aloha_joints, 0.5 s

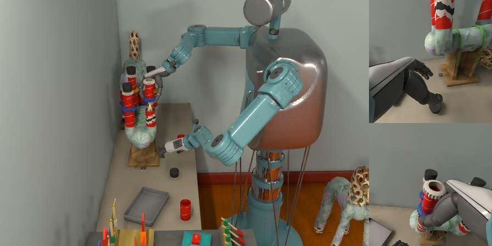R joints 88 31 -87 110 42 -75 114, 537 -38 381, 16 45 -88, 94 -35 0, 47, tips 15 14 125, 21 76 126, 4 77 126. L joints 52 28 -96 100 -5 -55 132, 450 11 125, 15 -55 -82, -97 -25 0, 56, tips 15 -11 124, 21 -83 126, 4 -83 125. Torso joints 369. Base. Camera 411 1487 1133, -1 -87 -50, -100 1 0
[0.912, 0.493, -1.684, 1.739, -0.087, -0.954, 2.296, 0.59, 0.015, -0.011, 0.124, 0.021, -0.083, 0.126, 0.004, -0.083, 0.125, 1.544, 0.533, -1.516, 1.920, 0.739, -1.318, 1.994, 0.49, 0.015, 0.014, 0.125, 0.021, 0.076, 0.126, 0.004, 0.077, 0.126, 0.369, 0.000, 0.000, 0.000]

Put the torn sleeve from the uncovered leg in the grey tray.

[1.182, 0.536, -1.600, 1.906, 0.278, -1.081, 2.136, 0.59, 0.015, -0.012, 0.124, 0.021, -0.082, 0.126, 0.004, -0.082, 0.125, 1.660, 0.521, -1.442, 1.912, 0.889, -1.397, 1.933, 0.34, 0.016, 0.025, 0.123, 0.021, 0.068, 0.125, 0.004, 0.072, 0.125, 0.369, 0.000, 0.000, 0.000]
